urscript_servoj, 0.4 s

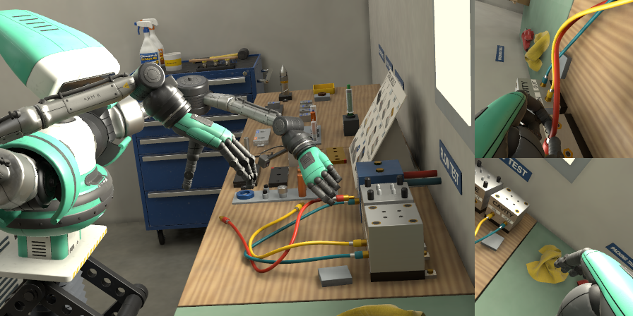R joints 8 116 27 124 101 -69 46, 437 -263 1143, 0 0 -100, 100 0 0, 96, tips 15 -12 123, 21 106 124, 4 106 125, -13 107 122, -28 104 102. L joints 107 45 -107 87 114 -31 -72, 643 116 946, 58 0 -81, 0 100 0, 0, tips 18 -36 106, 19 -55 108, 7 -45 63, -10 -43 55, -22 -42 50. Torso joints 230. Base. Camera 646 -1456 1537, -14 95 -28, 99 11 -10
servoj([0.1461, 2.0224, 0.4736, 2.1632, 1.7625, -1.1988, 0.7987]) # right
rq_move(0) # right
set_thumb([0.015, -0.012, 0.123]) # right
set_index([0.021, 0.106, 0.124]) # right
set_middle([0.004, 0.106, 0.125]) # right
set_ring([-0.013, 0.107, 0.122]) # right
set_little([-0.028, 0.104, 0.102]) # right
servoj([1.8590, 0.7825, -1.8729, 1.5139, 1.9889, -0.5476, -1.2648]) # left
rq_move(255) # left
set_thumb([0.018, -0.036, 0.106]) # left
set_index([0.019, -0.055, 0.108]) # left
set_middle([0.007, -0.045, 0.063]) # left
set_ring([-0.010, -0.043, 0.055]) # left
set_little([-0.022, -0.042, 0.050]) # left
set_torso([0.230])
set_base([0.000, 0.000, 0.0000])

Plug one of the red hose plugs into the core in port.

servoj([0.1431, 2.0254, 0.4749, 2.1616, 1.7635, -1.1968, 0.7989]) # right
servoj([1.7854, 0.7825, -1.8239, 1.4804, 2.0304, -0.5607, -1.3876]) # left
set_thumb([0.020, -0.054, 0.096]) # left
set_index([0.022, -0.038, 0.096]) # left
set_ring([-0.010, -0.043, 0.056]) # left
set_little([-0.022, -0.042, 0.051]) # left
set_base([0.000, 0.000, -0.0002])
